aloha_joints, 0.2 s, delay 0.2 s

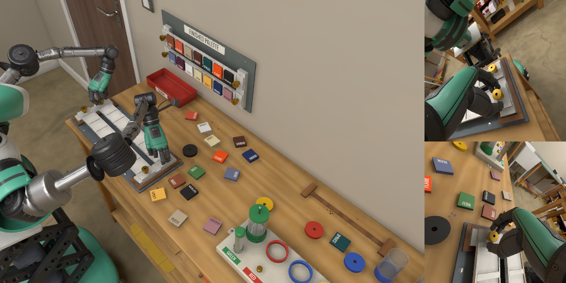R joints 132 28 -124 86 104 -108 157, 536 -225 59, -1 1 -100, -36 -93 0, 26, tips 15 26 125, 24 68 126, 6 66 124, -10 43 56, -22 41 51. L joints 122 30 -119 62 135 -112 -143, 533 226 59, 0 1 -100, 99 15 0, 26, tips 13 -25 125, 24 -67 125, 6 -64 124, -10 -43 56, -22 -42 51. Torso joints 162. Base. Camera 109 -972 1042, 46 51 -73, 74 -68 -1
[2.135, 0.520, -2.085, 1.078, 2.361, -1.946, -2.491, 0.27, 0.013, -0.025, 0.125, 0.024, -0.067, 0.125, 0.006, -0.064, 0.124, -0.010, -0.043, 0.056, -0.022, -0.042, 0.051, 2.295, 0.487, -2.163, 1.496, 1.811, -1.889, 2.747, 0.27, 0.015, 0.026, 0.125, 0.024, 0.068, 0.126, 0.006, 0.066, 0.124, -0.010, 0.043, 0.056, -0.022, 0.041, 0.051, 0.162, 0.000, 0.000, 0.000]

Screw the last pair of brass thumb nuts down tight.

[2.141, 0.839, -1.996, 1.320, 2.472, -1.510, -1.664, 0.36, 0.014, -0.022, 0.125, 0.024, -0.072, 0.125, 0.006, -0.071, 0.125, -0.010, -0.041, 0.063, -0.021, -0.040, 0.057, 2.442, 0.726, -2.209, 1.941, 1.383, -1.555, 2.095, 0.36, 0.015, 0.022, 0.125, 0.024, 0.072, 0.126, 0.006, 0.071, 0.125, -0.010, 0.041, 0.063, -0.021, 0.039, 0.058, 0.163, 0.000, 0.000, 0.000]
